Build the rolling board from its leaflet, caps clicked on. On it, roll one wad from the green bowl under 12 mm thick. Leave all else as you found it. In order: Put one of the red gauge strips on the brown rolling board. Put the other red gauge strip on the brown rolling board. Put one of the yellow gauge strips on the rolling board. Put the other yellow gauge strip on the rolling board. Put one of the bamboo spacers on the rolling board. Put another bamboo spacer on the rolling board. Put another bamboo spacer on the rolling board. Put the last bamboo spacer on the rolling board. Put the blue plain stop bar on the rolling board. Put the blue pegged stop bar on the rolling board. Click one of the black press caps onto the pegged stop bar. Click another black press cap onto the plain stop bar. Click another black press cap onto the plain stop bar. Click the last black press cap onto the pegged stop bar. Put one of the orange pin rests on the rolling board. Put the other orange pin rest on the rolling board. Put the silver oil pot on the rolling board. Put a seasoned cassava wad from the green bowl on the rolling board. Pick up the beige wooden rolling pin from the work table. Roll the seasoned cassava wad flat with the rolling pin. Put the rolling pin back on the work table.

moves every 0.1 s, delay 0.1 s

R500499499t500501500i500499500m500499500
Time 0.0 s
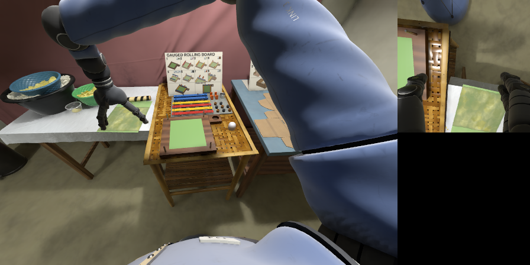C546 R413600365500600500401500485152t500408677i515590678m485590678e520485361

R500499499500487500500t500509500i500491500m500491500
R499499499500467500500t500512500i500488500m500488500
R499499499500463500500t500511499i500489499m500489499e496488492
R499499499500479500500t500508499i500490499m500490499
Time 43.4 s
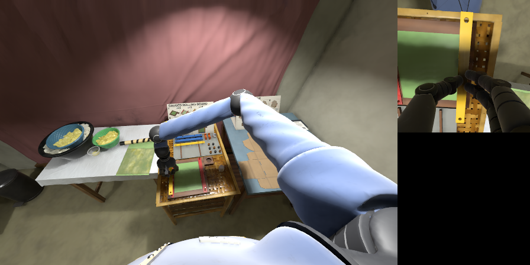C546 R450708357500600500401500486002t500487677i515512678m485512678e548583377

R499508500
R499507499
R500506498
R500506499
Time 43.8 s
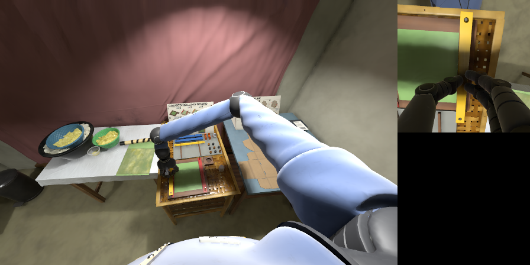C546 R450711357500600500401500486002t500487677i515512678m485512678e548585377

R500504499
hold
R499499499
hold
R499500499
R499506499
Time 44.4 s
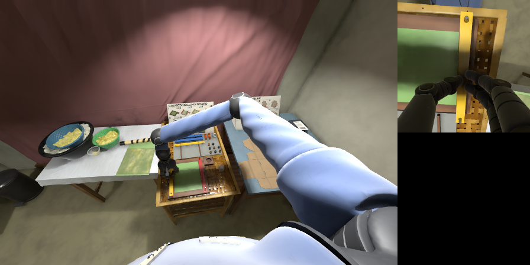C546 R450713357500600500401500486002t500487677i515512678m485512678e548586377

R499512499
R500516499
R500515499e498509497
R500509499t500502499i500498499m500498499e500503499
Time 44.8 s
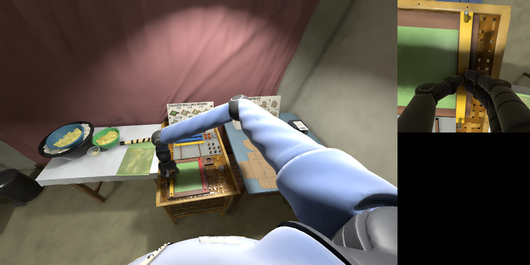C546 R450718357500600499401500486002t500487677i515512678m485512678e547590375

Rt500498499i500502499m500502499
Rt500495500i500504500m500505500
R499499499t500495500i500505500
hold
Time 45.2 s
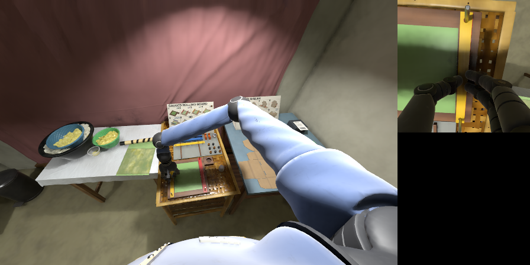C546 R450720357500600500401500486007t500484676i515514678m485514678e547590375

hold
hold
hold
R499488499
R500475500
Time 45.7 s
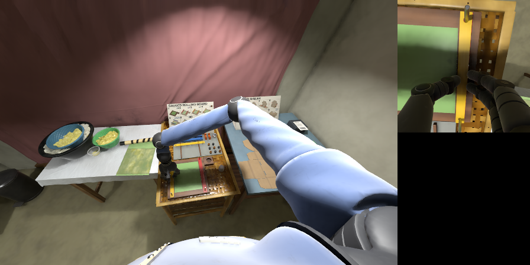C546 R450720357500600500401500486012t500482676i515517678m485516678e547589376

R501464503501498500500
R503462507500494500500
R506473518500489500500
R509489527500484499500e509482504
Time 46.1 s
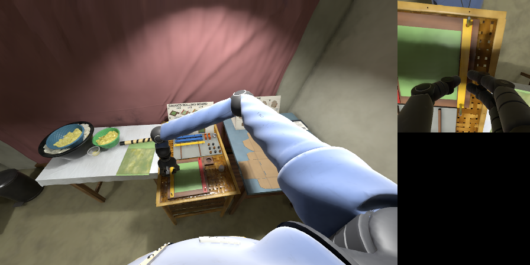C546 R451705359499600500402499480012t500482676i515517678m485516678e551580378

R511498531500482499500e509485503
R511498532500482500500e511486503
R511498532500482500500
R512498531500481500500
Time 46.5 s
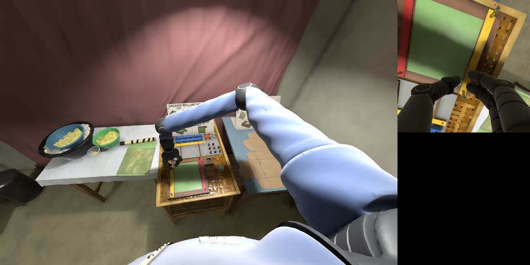C546 R456704373500600500411500455012t500482676i515517678m485516678e555573379

R511498531500482500500
R511499531500482500500
R511499531500482500500
R511499532501482500500e504489501
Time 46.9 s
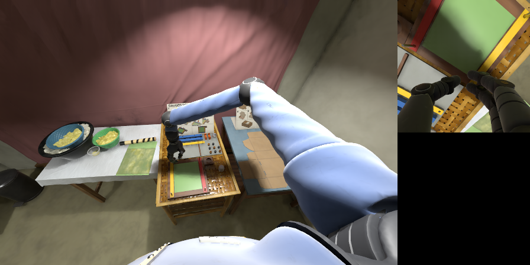C546 R461704387500600499427499432012t500482676i515517678m485516678e558569380

R511498532501482500500e503488501
R511498531500482500500e501489501
R512499531500482500500
R511498532501482500500
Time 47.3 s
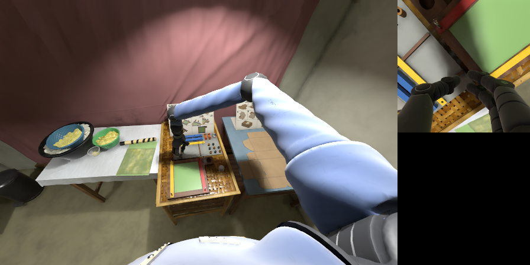C546 R466705401500600499448499415012t500482676i515517678m485516678e559564380

R511498531501481500500
R511498530501481500500
R511498531501482500500
R511498531501482500500e492492501
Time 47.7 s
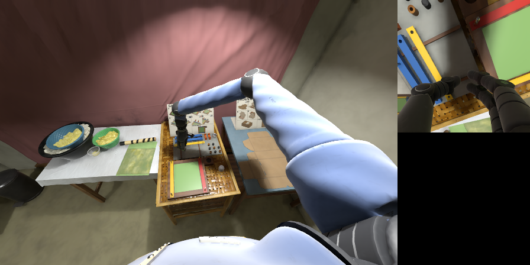C546 R471705415500600499474499403012t500482676i515517678m485516678e558561381

R511499531500482500500
R511500531500482500500
R510506530501483500500
R510513527501484500500
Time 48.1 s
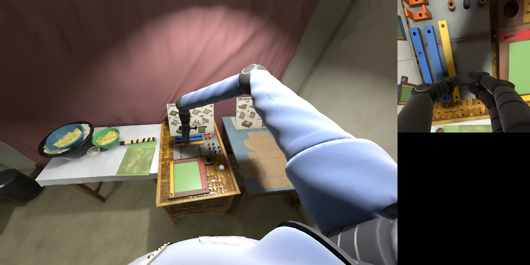C546 R477705429499600499501499400012t500482676i515517678m485516678e554558381

R507519517501490500500
R502519507501496500500
R500513500e496518498
hold
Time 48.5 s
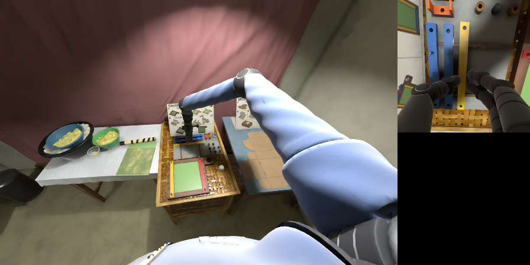C546 R479713435500600499514499401012t500482676i515517678m485516678e551564380

R500499499501500500500
hold
R499500498
R499505498
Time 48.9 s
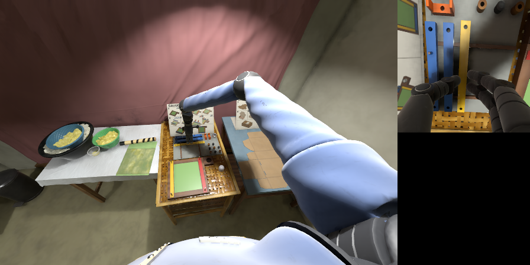C546 R479714435499600500514500401012t500482676i515517678m485516678e551564380

R499510498
R499515498
R498515499501500499500
R499512499
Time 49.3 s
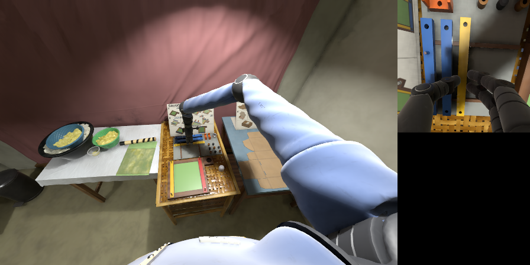C546 R479719435500600499514499401012t500482676i515517678m485516678e549569380

R499508498
hold
hold
hold
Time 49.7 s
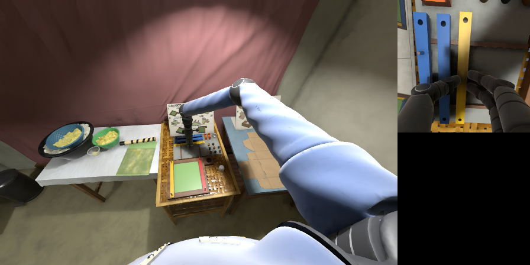C546 R479723435500600500514500401012t500482676i515517678m485516678e548571379

R499499499t500504500i500496500m500495500
hold
Rt500504500i500495500m500494500
Rt500505500i500495500m500494499
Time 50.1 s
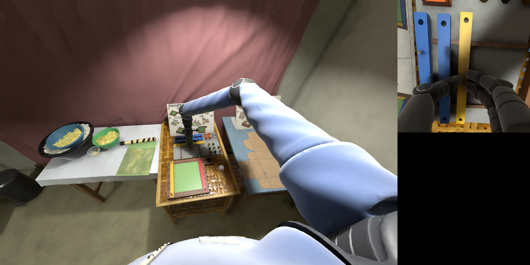C546 R479722435500600500514500401005t500486676i515513678m485513679e548571379

Ri500495500m500494499
Rt500499500i500495500
R500500499t500502499i500499499m500498499
Rt500505498i500497498m500496498
R500499499
R500493499
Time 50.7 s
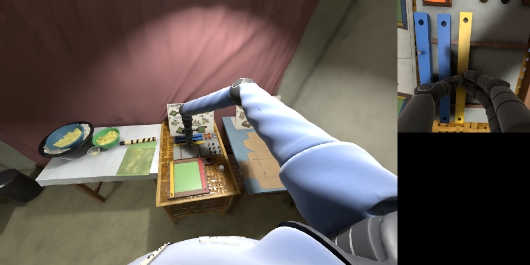C546 R479722435500600500514500401002t500486677i515511678m485510678e548571379

R500485499
R499472499
R500462496500501500500
R503462488500506500500
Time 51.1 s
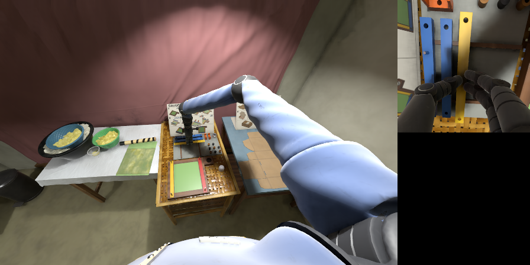C546 R479714435500600500514500401002t500486677i515511678m485510678e553563380

R507470479500512500500
R509483473499516500500e524492499
R510493470499518500500
R509499470499519500500
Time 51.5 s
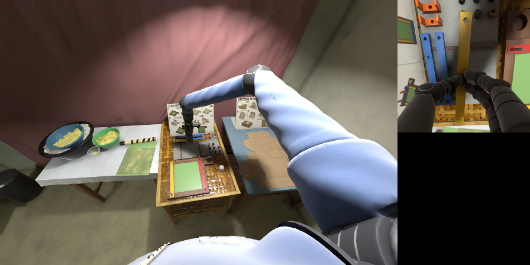C546 R482704426500600501495501400002t500486677i515511678m485510678e564558381

R510500470499519500500
R510499469499518500500
R510499469499518500500
R510499470500519500500
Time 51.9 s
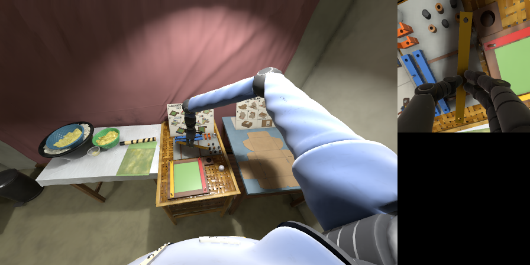C546 R486704413500600501467500405002t500486677i515511678m485510678e575562379

R509499470500519500500e517506497
R510499470499518499500
R509499470499518500500
R510500469499518500500
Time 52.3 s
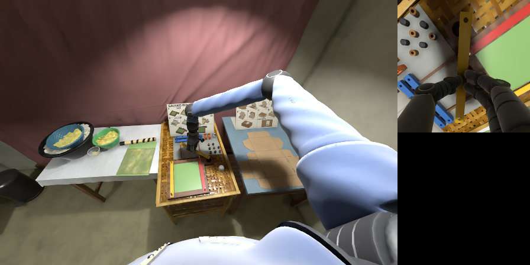C546 R491704401500600501443501418002t500486677i515511678m485510678e583564377

R510499469500518500500
R510499470500518500500
R510499470499519500500e516509495
R510499470499519500500e515508495
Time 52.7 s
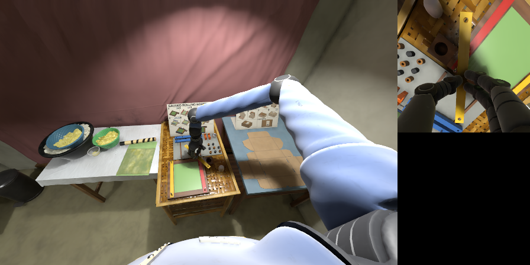C546 R495704388500600501422500437002t500486677i515511678m485510678e591568375

R509499469499518500500e514507495
R510499470500518499500
R511499470500518499500
R510499469499518500500
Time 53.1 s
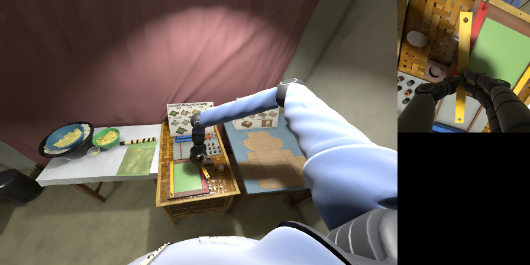C546 R500704376501600501408501461002t500486677i515511678m485510678e597571373

R509501471499518500500
R507506477500514500500
R504511484500509500500
R502508492
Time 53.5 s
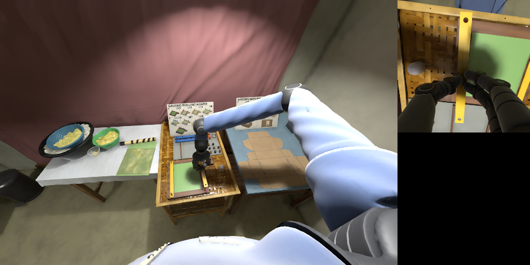C546 R503706365500600500401500484002t500486677i515511678m485510678e601576371

hold
hold
hold
R499502499e499501500
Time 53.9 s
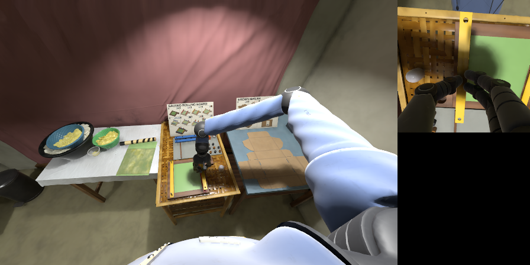C546 R504708364500600500401500486002t500486677i515511678m485510678e601576371

R498506500e499503500
R498507500e499503500
R499507499e500505499
R499507498
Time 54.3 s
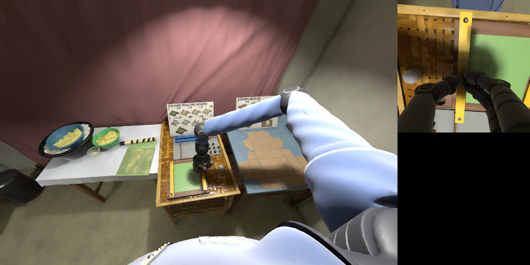C546 R503711364500600500401500485002t500486677i515511678m485510678e600577371

R499506498
R499503499
hold
hold
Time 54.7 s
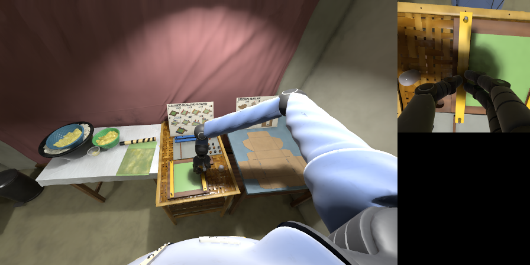C546 R503713364500600500401500485002t500486677i515511678m485510678e600579371

hold
R500506499
R500513499
R499516499
R499515499t500505498i500497499
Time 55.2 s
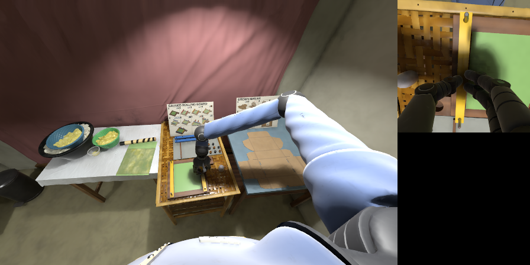C546 R503718364500600500401500485002t500486677i515511678m485510678e599582370

R499509498t500503498i500499499m500499499
R499502499500500500500t500499499i500503499m500503499
Rt500496500i500505500m500506500
R500499499t500495500i500506500
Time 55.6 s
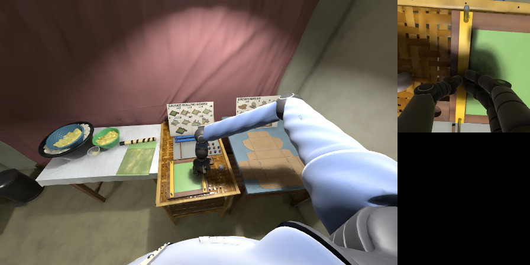C546 R503720364500600499401500485005t500486676i515513677m485513678e599584370

Rt500495501i500504501
hold
Rt500499500
hold
Rt500501500
hold
R499497499
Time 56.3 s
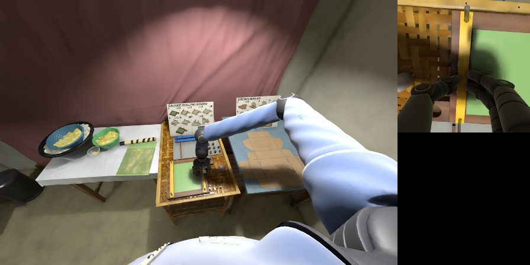C546 R504720364500600499401500485013t500482677i515517678m485516678e599584370

R499487499
R499476500e505485502
R501464503500499500500e507475503
R504460509500496500500t500496500i500503500m500504500e509472502
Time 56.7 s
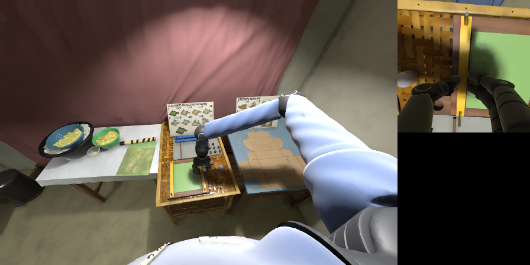C546 R504712365500600500401500485012t500482677i515517678m485516678e600578371

R510472525500490500500i500504500e512475500
R515489538499484500500
R518498544499482499500
R519498546500482499500
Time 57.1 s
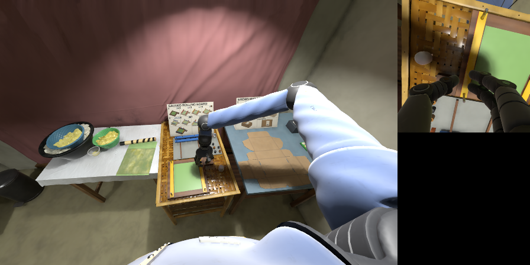C546 R510705379500600499406500465020t500478677i515521678m485520678e605569370

R519498545501482500500
R519498544501482500500e506489499
R518498544501482500500e503490500
R517499544501482500500e500491501
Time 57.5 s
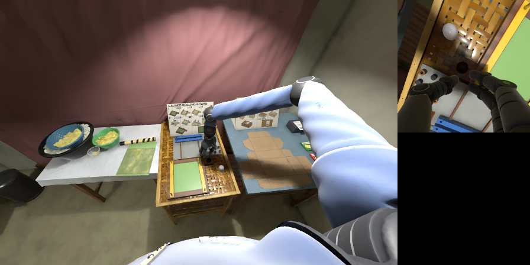C546 R518705399500600499419500441020t500478677i515521678m485520678e607564370

R517507539501484500500
R514514533501486500500
R508520519501492500500
R503520507501497500500
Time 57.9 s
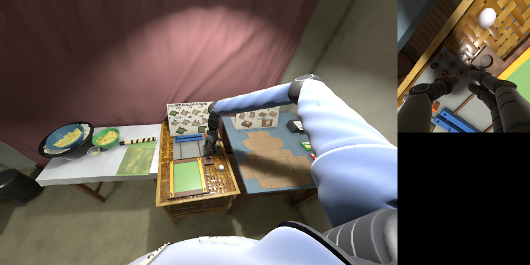C546 R524710413500600499432499426020t500478677i515521678m485520678e605565370

R500512500
R499503499
hold
hold
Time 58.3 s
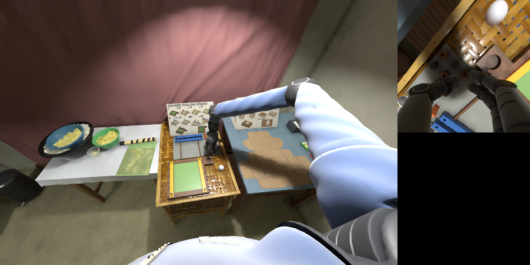C546 R524714413500600500433500426020t500478677i515521678m485520678e605567370

R500507499
R500514499501499499500
R499517499
R498514499e493508501
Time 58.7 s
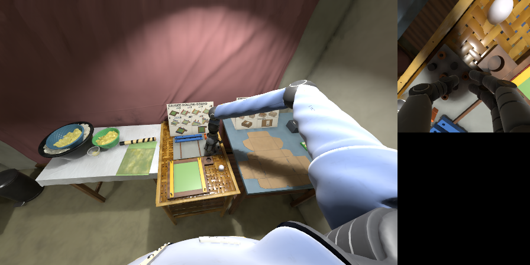C546 R524719413501600500433501425020t500478677i515521678m485520678e603571371

R499513498
R499510499
R500506498
hold
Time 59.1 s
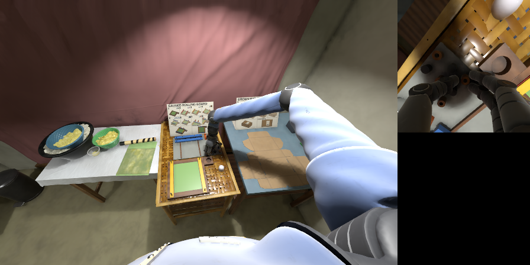C546 R524724413501600500434501425020t500478677i515521678m485520678e601573371

Rt500505500i500495500m500495500
Ri500494500
Rt500505500m500494500
Rt500505500i500494500m500494500
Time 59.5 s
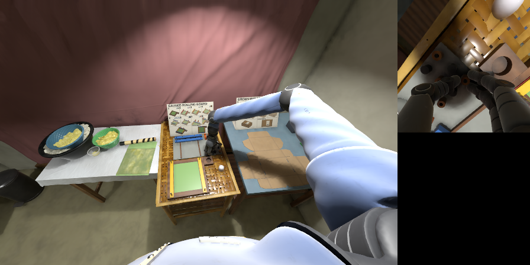C546 R524724413500600501433501425011t500483677i515516678m485516678e601573371

Rt500503500i500494500m500494500
Rt500502499i500498499m500498499
Rt500505497i500497498m500497498
Rt500507497i500496498
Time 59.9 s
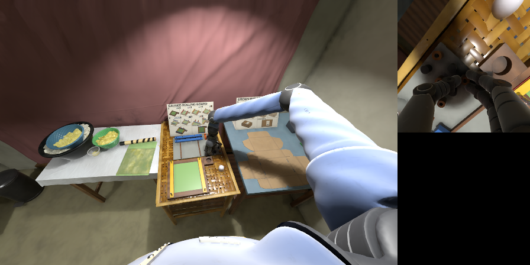C546 R524724413500600501433501425008t500484677i515514678m485514678e601573371

R499498499t500507497i500495498m500495498
R499492499
R499483499t500506498
R500470499i500494498
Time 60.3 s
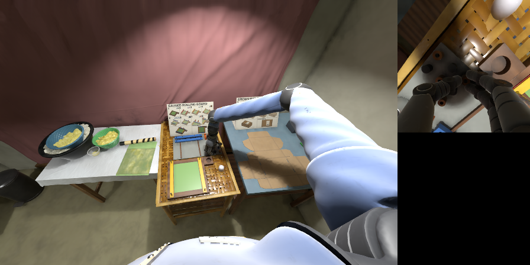C546 R524721413500600501433501425006t500485676i515514678m485513678e602571371

R497460498
R485459494e499478503
R471465490e486482507
R457480485e473493510
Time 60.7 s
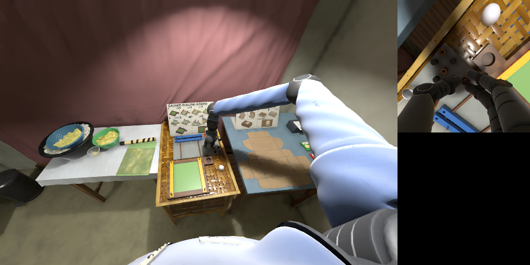C546 R518705412500600501433501425006t500485676i515514678m485513678e602562372

R449493482
R447499481
R447499481
R448499481e460509508
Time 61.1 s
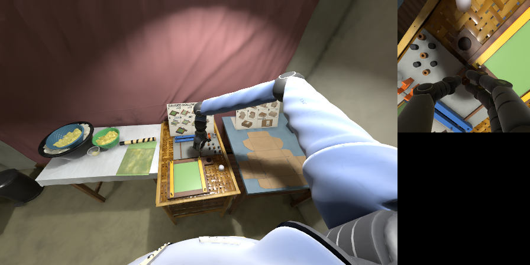C546 R500704405501600501433501425006t500485676i515514678m485513678e591563375

R448498481e459506507
R447498481e456507506
R447499481e457508504
R447499481e455508503
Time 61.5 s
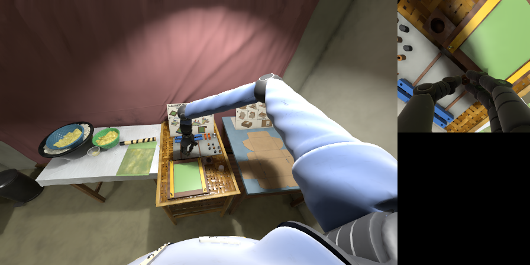C546 R477704397501600500433501425006t500485676i515514678m485513678e573567379

R447499481e455510501
R448499481e454508500
R450499482
R463505486
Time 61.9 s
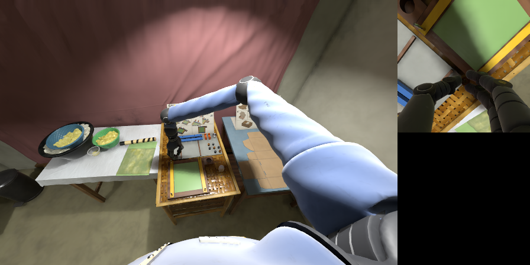C546 R453704389501600500433501425006t500485676i515514678m485513678e549570380

R478510491
R492508496
R497502498500500501500
hold
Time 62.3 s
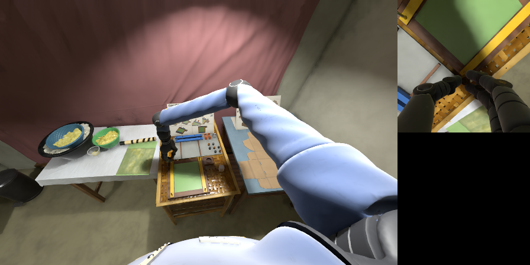C546 R447707387501600500433501425006t500485676i515514678m485513678e544573379

hold
R499503499
R499506499
R499508499
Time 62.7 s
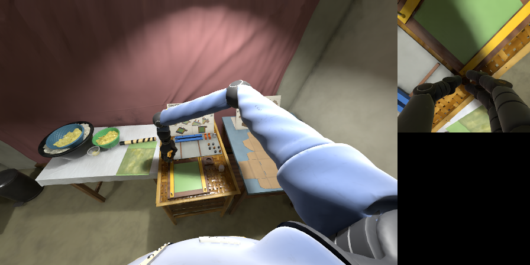C546 R447708387500600500433500425006t500485676i515514678m485513678e544574379

R499508499
R499513498
R499517498
R500518499
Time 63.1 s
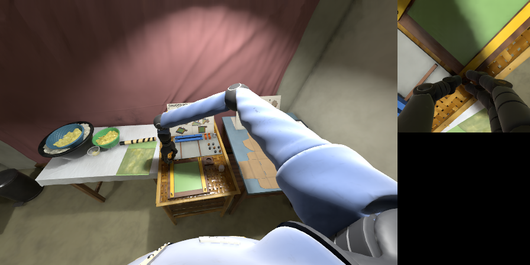C546 R447714387500600500433500425006t500485676i515514678m485513678e542578378

R500516499t500504498i500496498m500497499
R499509499t500501500i500499500m500499500
Rt500499500i500501500m500501500
R500499499t500498500i500502500m500502500
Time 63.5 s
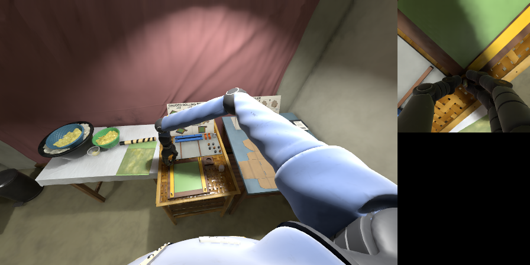C546 R447719387500600500433500425008t500484677i515515679m485514678e542581377

Rt500497500i500503500m500504500
Rt500496500i500504500m500505500
Rt500496500i500505500m500506500
Rm500504500
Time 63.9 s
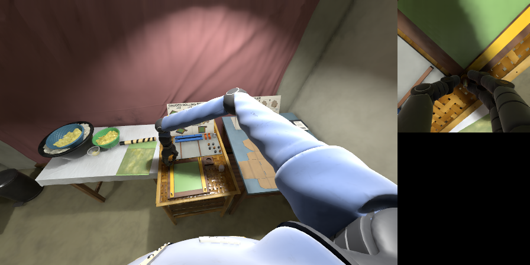C546 R447719387500600500433500425017t500479677i515519679m485519678e542581377

hold
hold
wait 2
R499488499e500493501
R500476500e502484503
